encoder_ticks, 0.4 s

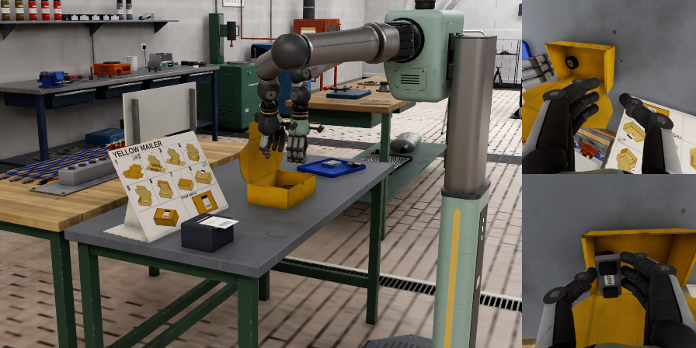R joints 83 17 -105 89 -73 -6 68, 509 -55 147, -1 0 -100, -7 100 0, 33, tips 0 -26 145, 23 24 146, 0 24 146, -23 25 146. L joints 85 63 -100 117 -55 -3 51, 489 210 226, 17 -37 -91, 3 93 -37, 30, tips 0 25 145, 23 -22 146, 0 -23 147, -23 -23 147. Torso joints 877. Base. Camera -503 2035 661, 48 -85 -24, -87 -49 0
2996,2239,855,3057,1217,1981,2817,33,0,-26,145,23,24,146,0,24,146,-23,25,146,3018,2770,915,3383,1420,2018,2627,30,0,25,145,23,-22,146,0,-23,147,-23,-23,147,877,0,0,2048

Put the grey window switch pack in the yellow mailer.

2963,2161,858,2987,1224,1964,2863,18,0,-21,144,23,22,146,0,21,146,-23,22,146,3018,2769,915,3383,1420,2017,2628,29,0,25,145,23,-22,146,0,-22,147,-23,-23,147,877,0,0,2048
